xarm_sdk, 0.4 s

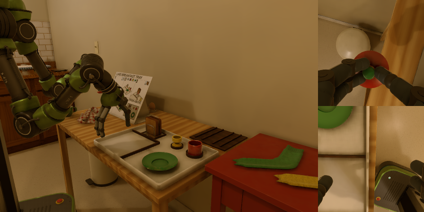R 462 -419 912, 0 0 -100, -89 -46 0, 106, tips 0 -62 145, 12 61 147, -12 61 146. L 498 518 894, 23 19 -95, 53 -85 -4, 8, tips 0 13 145, 12 -11 146, -12 -14 147. Base. Camera 363 -1186 1201, 33 91 -27, 94 -34 -2
right.set_servo_cartesian([462.1, -419.3, 912.0, 179.8, 0.1, -62.5])
right.set_gripper_position(716)
right.move_thumb(0.0, -62.3, 145.3)
right.move_index(11.5, 61.0, 146.8)
right.move_middle(-11.5, 60.9, 146.4)
left.set_servo_cartesian([498.2, 518.1, 893.8, -177.6, -17.4, 31.4])
left.set_gripper_position(51)
left.move_thumb(0.0, 12.7, 145.5)
left.move_index(11.5, -10.5, 146.5)
left.move_middle(-11.5, -13.5, 147.1)
base.move(0.0, 0.0, 0.0)

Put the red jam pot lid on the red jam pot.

right.set_servo_cartesian([462.1, -419.7, 911.8, 179.8, 0.1, -62.5])
right.set_gripper_position(717)
right.move_thumb(0.0, -62.9, 145.1)
right.move_index(11.5, 61.3, 146.7)
right.move_middle(-11.5, 61.4, 146.2)
left.set_servo_cartesian([432.2, 424.2, 884.0, -177.7, -17.2, 37.8])
left.set_gripper_position(0)
left.move_thumb(0.0, 5.1, 142.8)
left.move_index(11.5, -5.8, 144.7)
left.move_middle(-11.5, -5.6, 144.3)
